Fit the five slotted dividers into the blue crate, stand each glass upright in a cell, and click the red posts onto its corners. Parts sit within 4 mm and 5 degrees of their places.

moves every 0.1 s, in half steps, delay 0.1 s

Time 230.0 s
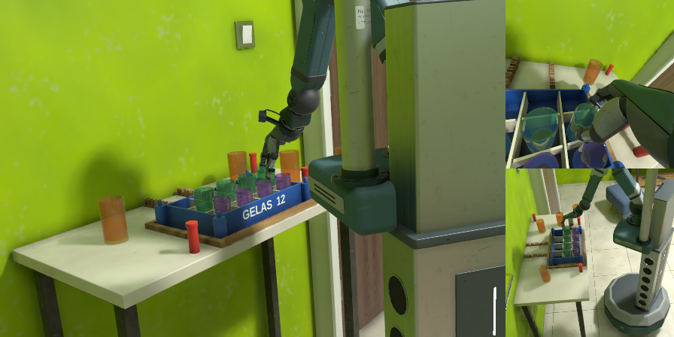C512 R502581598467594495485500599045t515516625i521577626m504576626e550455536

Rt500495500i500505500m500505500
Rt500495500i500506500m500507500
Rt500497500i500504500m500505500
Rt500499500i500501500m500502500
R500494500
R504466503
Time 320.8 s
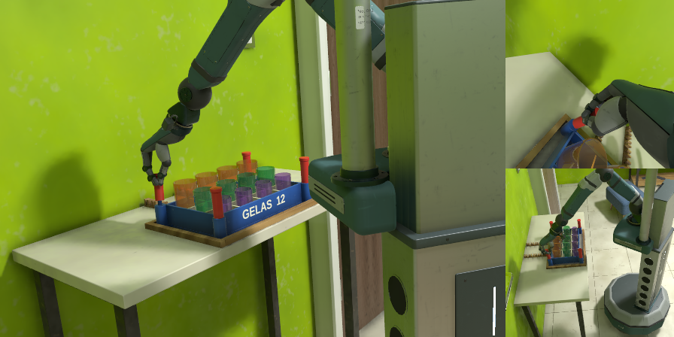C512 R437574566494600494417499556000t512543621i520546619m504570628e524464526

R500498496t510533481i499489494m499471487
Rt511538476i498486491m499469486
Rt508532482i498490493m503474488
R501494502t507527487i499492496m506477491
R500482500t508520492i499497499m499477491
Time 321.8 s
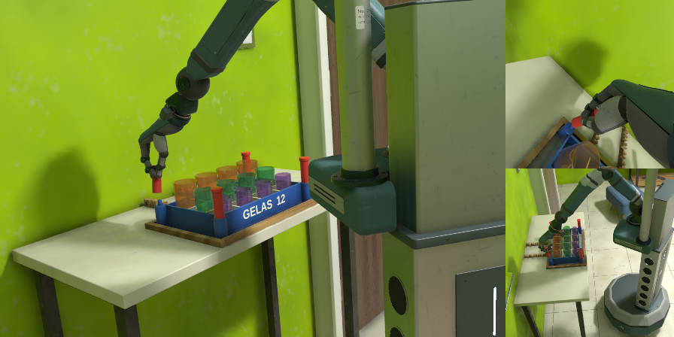C512 R437568565495600493417500556003t514540623i520548622m502569629e527461524

Rm502486495
Rt505505498i500505502
Rt505505499i500506502
Rt502505499m502487495
hold
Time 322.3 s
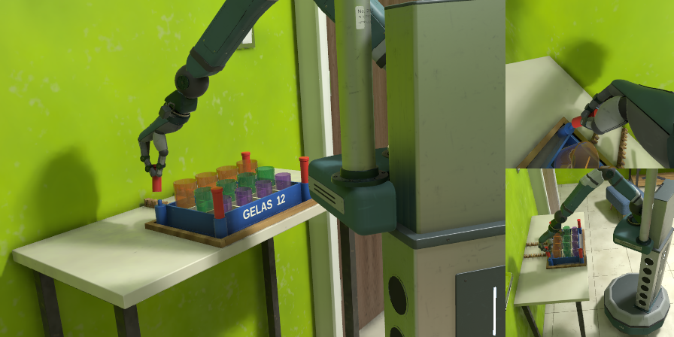C512 R437568565495600493417500556004t514539623i520548622m502568629e527461524

Rt502504499i501507503
R498504501497500495500
R491510505495498485500
R486516507493494477500
R482520509490492471500
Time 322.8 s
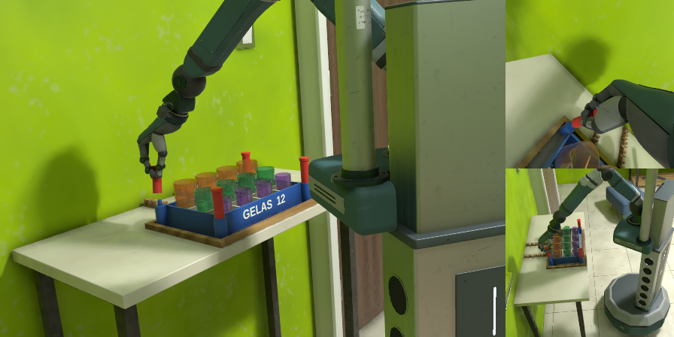C512 R436569566503599490417508555005t514539624i521549622m503568628e523465526

R484518508491492473500
R488514506494492479500
R493510504495494485500
R498510501
R500508500
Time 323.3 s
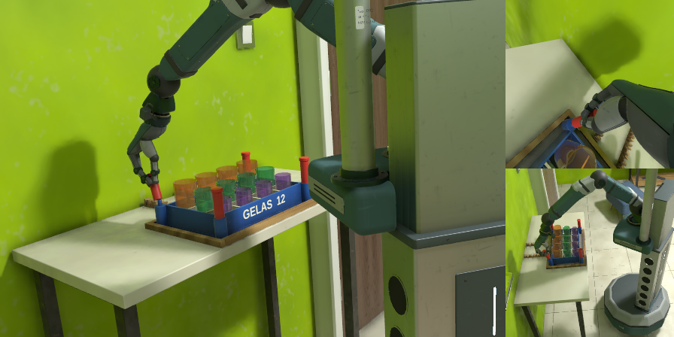C512 R433573567523596484417528548005t514539624i521549622m503568628e516473529

R504506498
R504506500
R506506499
R504504500t501503499i500506502
R505506497t501504499
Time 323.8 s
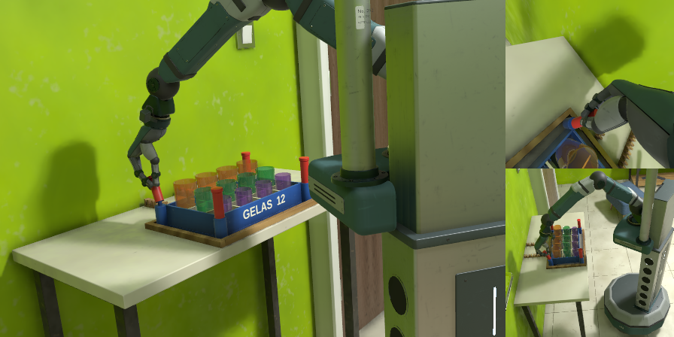C512 R434574567523596484417528548005t514539624i521549622m503568628e516472529

R507506496504500507500t501505498i500505502
R511506495510502520500t502507498m501487495
R517508494515502530500m501487496
R519510493517502534500
R517512494514500527500t501506498m502488496
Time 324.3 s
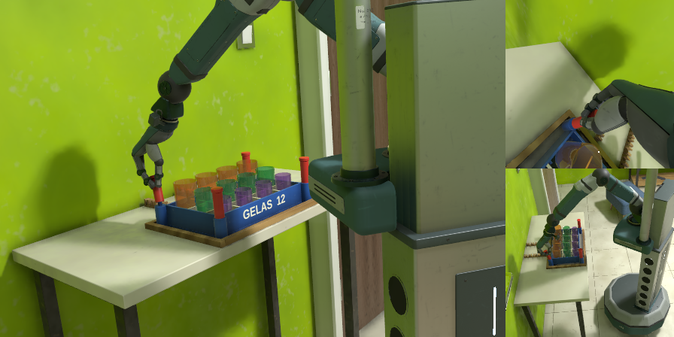C512 R436575566507599492414510550005t514538624i521549622m502567628e522466526

R511516495508500516500
R505516497504500507500i500499500m501490496
hold
Rt498507498i500499500
hold
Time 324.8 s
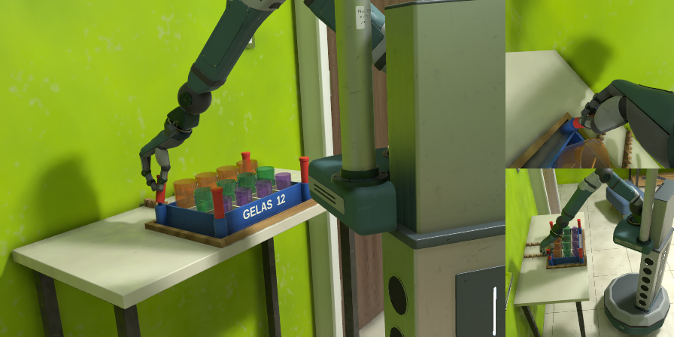C512 R437576565496600498414498551003t518539624i521552624m503563626e523465526

hold
R501508502t500519492i499492496m502488496
R501510502t503535480i498481489m502482492
R503518501t505545468i498474483m502477489
R503528501
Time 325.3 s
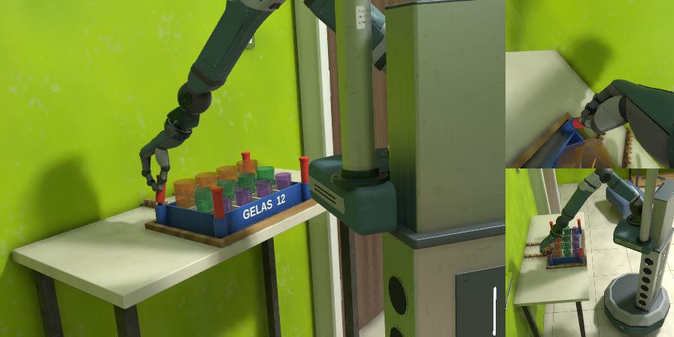C512 R437577565496600498414498551001t519541623i521550622m504563626e523465526

R501546502
R503558501t503543469
R508550503t501540471i498473483
R517528498t501534475i498469482m501488496
R520504495t501529479i498470483m501491498
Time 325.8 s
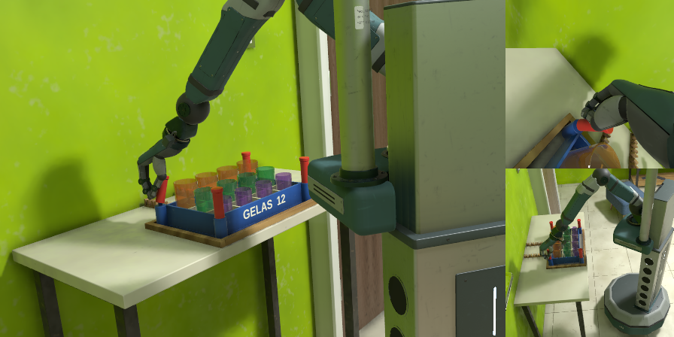C512 R435582566495600499413496550000t521551619i521557625m504551619e520468527

R518480495496502497500t500525483i498473486m501492499
R516474496t499523486i498474488m501492498
R512474496t499524485i498473487m500489495
R509482496t499525484i498472486
Rt500527482m500488493
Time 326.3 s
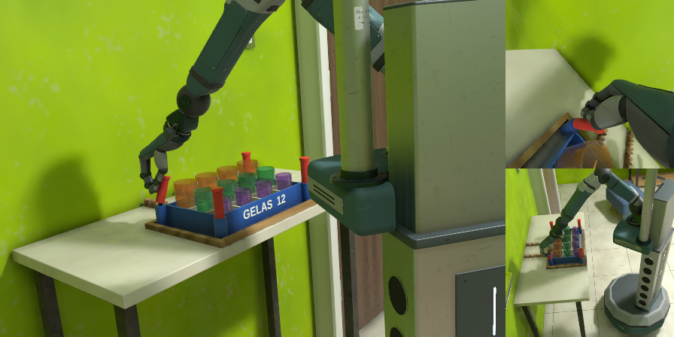C512 R436577566496600498414498551000t521551620i522558625m505554625e523465526

Ri497471485m500487493
Rt501528481i498470485
Rt501529480i498470484
R503496496i497470484
Rt504530479i497469483
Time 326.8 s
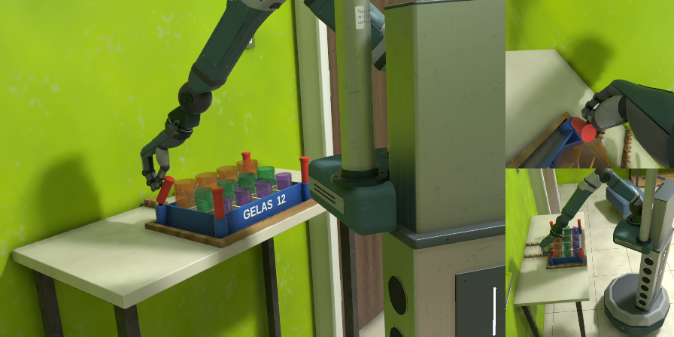C512 R437576566496600497414498551000t517551620i522557625m505543619e524465526

R498498496t504531479i497468483m500498499
Rt505531478i497468482
Rt505532477m500497499
R501500502t506532476i497467481
Rt507533475i497466480
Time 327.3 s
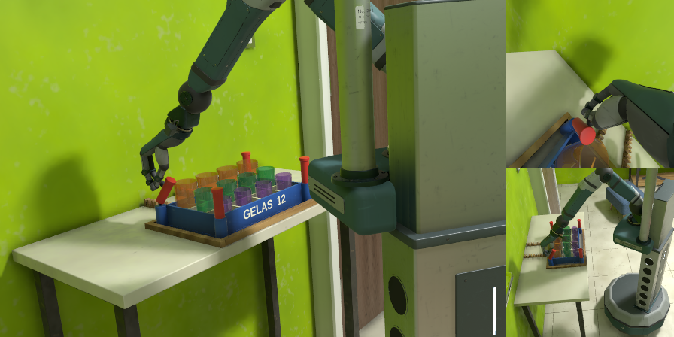C512 R437576565496600497414498551000t516553619i521556625m504542619e524464526

Rt506527481i497469483m501499499
Rt504520486i498475488m500501501
R500494500t503513491i498480492m500503502
Rt501507494i499485494m499506504
R500496500t501500498i501489497m499509506
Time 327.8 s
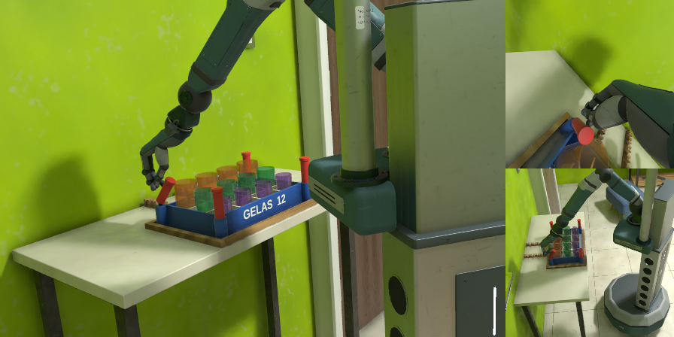C512 R437575565496600497414498551000t515553619i519557626m505540618e524464525

Rt500493501i503494499m498511507
R500500500t498489502i499499501m498512507
R500494500i499500501
R497482504
R497470504t499499501i500498499m500501500
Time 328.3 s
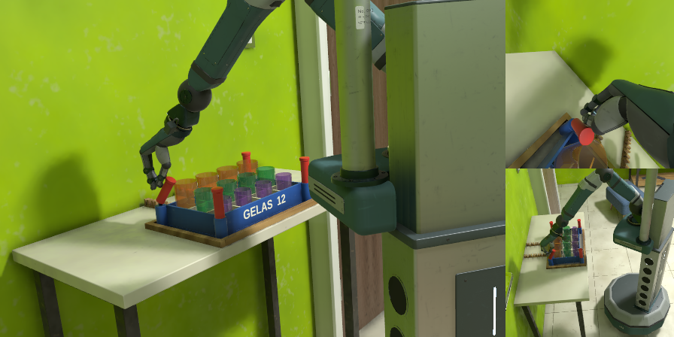C512 R437574565496600497414498551000t514543620i522555627m503552625e524464525

R501464502t501506499i499494497m501498499
R505462497t501505500i499496498m501499499
R509460495t500495501i500506500m500507500
R512468494499502503500t500482503i501516502m499514501
R511482495497508508500t500477502i501519501m500518501
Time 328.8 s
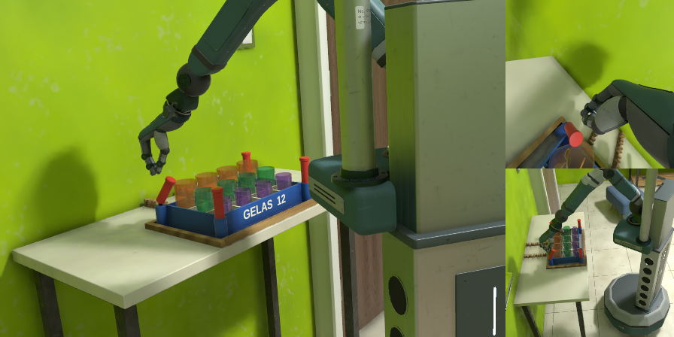C512 R438564565496600498414497551000t514542621i522555626m504555624e530459522

R512496496496512513500t500482502i500515501
R513502495496514518500i499507499
R513502495496516520500
R516502496495516521500t501500500
R516502496495516521500t501501501i499500499
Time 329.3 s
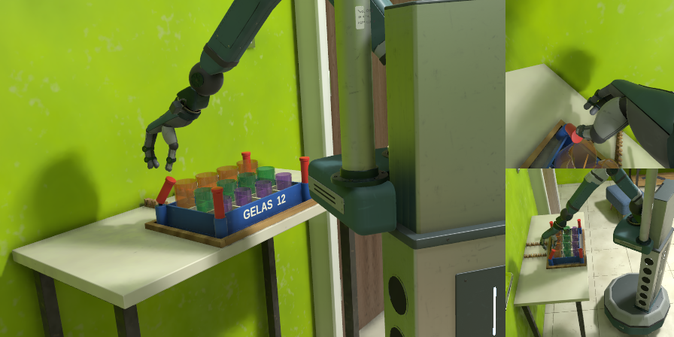C512 R441563564481598495422488561035t514521624i522572626m504571626e533456521

R516502496495514521500
R515502495495514521500
R515504495496512522500
R516504496496512522500
R516504496496512522500
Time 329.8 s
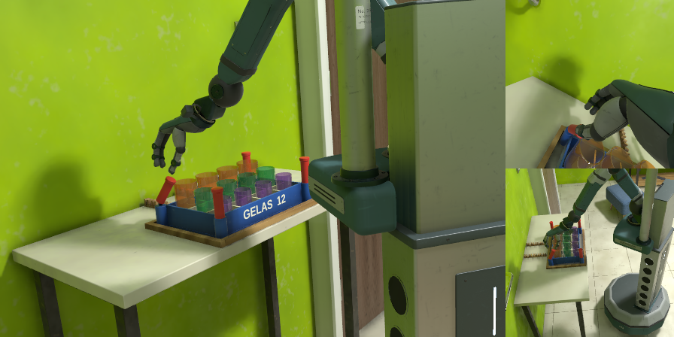C512 R444564563461592495434476572034t515522625i521572625m504571626e535455521

R515504495496510522500
R517506494496510522500
R517506494496510522500
R517504494494510523500
R515504495494508523500
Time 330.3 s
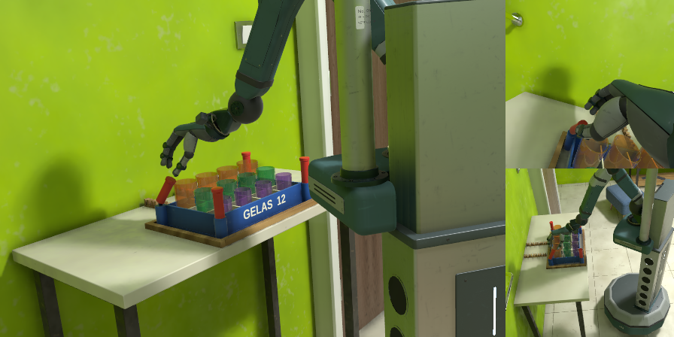C512 R448564561442581495448467579034t515522625i521572625m504571626e534457522

R513504495496506522500
R509504495496504515500
R504502498499502507500
R502500499
hold
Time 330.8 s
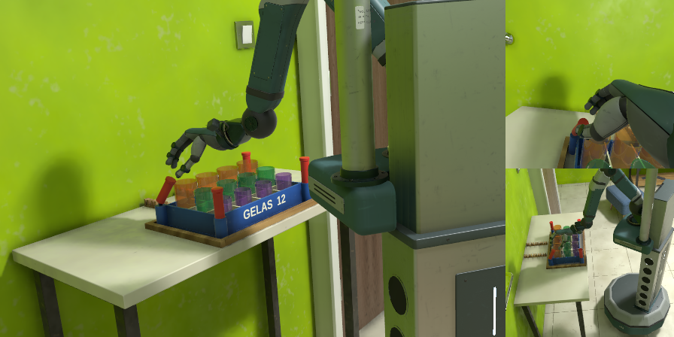C512 R450565560431572496456463582034t515522625i521572625m504571626e531459524

hold
hold
R497504504495502498500t500498500i500502500m500502500
R495510507490504498500
R495512507488504499500
R495512507490504498500
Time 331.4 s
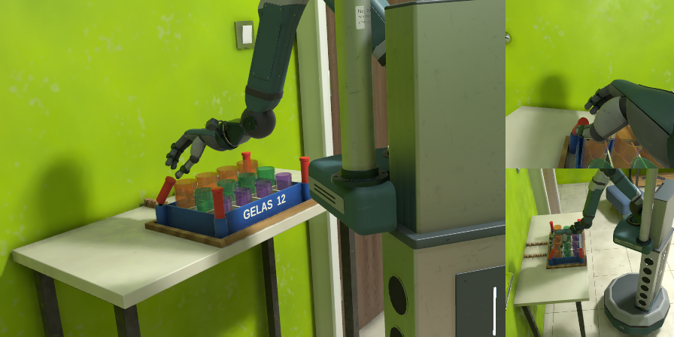C512 R449566561432573494458467584037t515521625i521573625m504573626e530459524

R496512506489504496500
R496512506490504498500
R495514507490504498500
R492514506
R489516505497502499500
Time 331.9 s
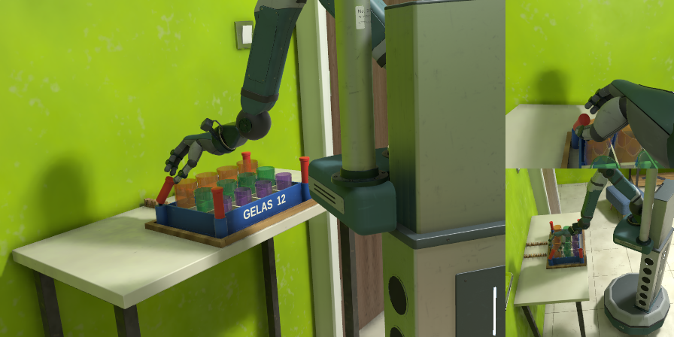C512 R448569562433573490460475588038t515520625i521574625m504573626e529460525

R489518505
R489520505500500500500
R488518504
R494512501
hold
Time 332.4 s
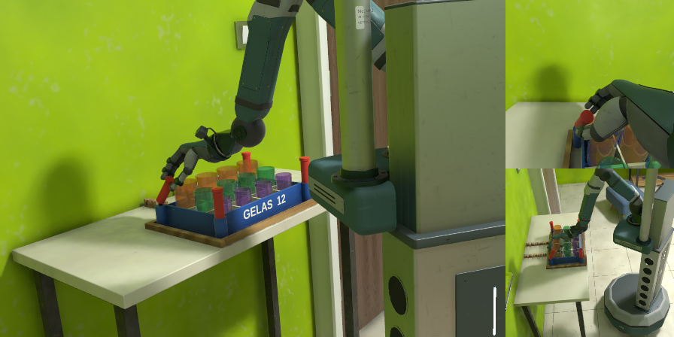C512 R445574564433573489460477589038t515520625i521574625m504573626e525464528

hold
Rt500506500i500496500m500494500
hold
Rt500506500i500496500
Rt500505500i500496500m500494500
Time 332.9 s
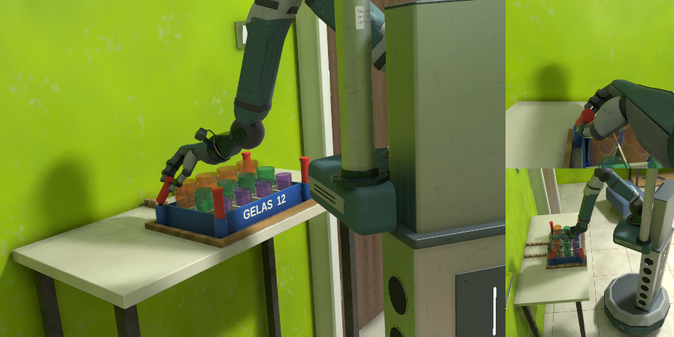C512 R444575564433573489460477589029t515525625i521570625m504568626e525465528

Rt500505500i500496500m500494500
Rt500505500i500496500m500494500
Rt500505500i500495500m500494500
Rt500505500i500495500m500494500
Rt500500499i500498500m501499499
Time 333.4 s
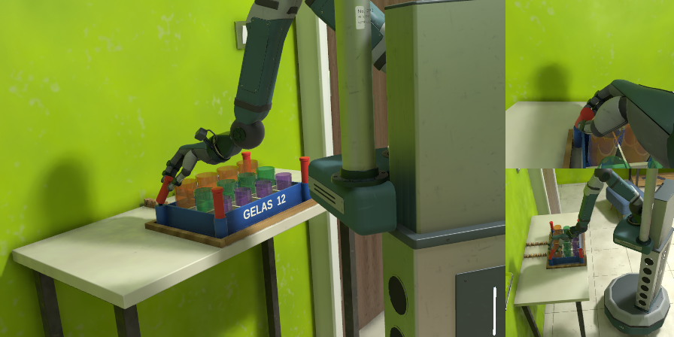C512 R444575564433573489460476589017t515530625i521564626m503561626e525465528

Rt500506498m501498498
Rt501510497i500497499m501497498
Rt501512497i500495498m500496498
Rt501510497m500495498
hold
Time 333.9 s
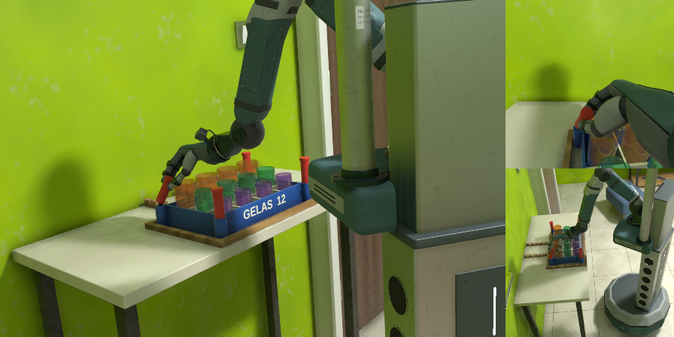C512 R445575564433573489460476589015t515532624i521564625m504562626e525465528

Rt500505499i500496499
hold
hold
Rt501507498m500496499
hold
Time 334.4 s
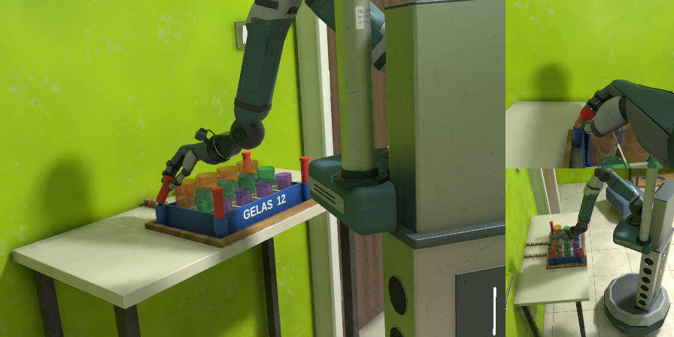C512 R445575564433573489460476589016t515531625i521564625m504561626e525465528

hold
hold
R496496500497498490500
R489494501497496481500
R486492503496494475500
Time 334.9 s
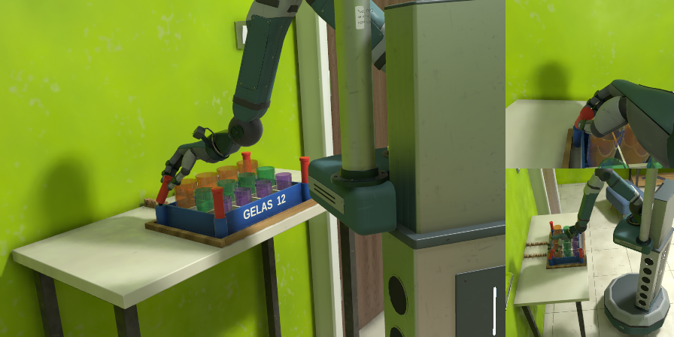C512 R444574564438577487457480588016t516532624i521564625m504561626e526463527

R484494504495492471500
R482494505495492471500
R482496505495492471500
R482496505495490471500
R484496504495490471500
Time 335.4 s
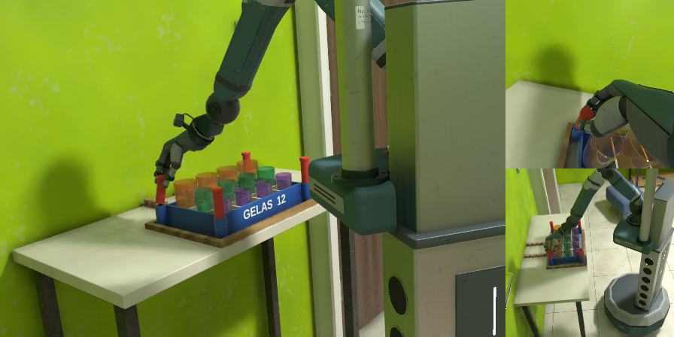C512 R440574565459589480449495586016t516532624i521564625m504561626e528461525

R486498503494490474500
R487500505495492476500
R490502503495494480500
R492502502495496487500
R496504500
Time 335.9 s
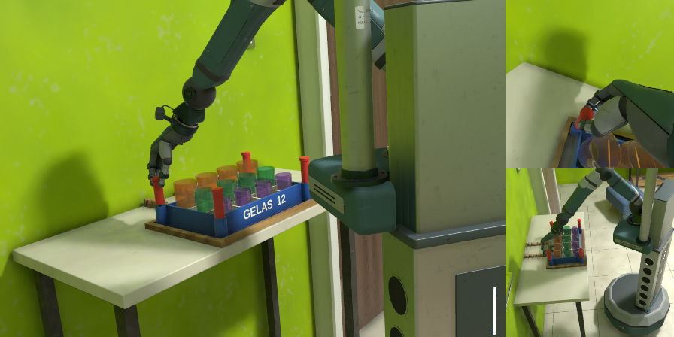C512 R438574566480594473443511581016t516532624i521564625m504561626e526463526

hold
R500502500
hold
hold
hold
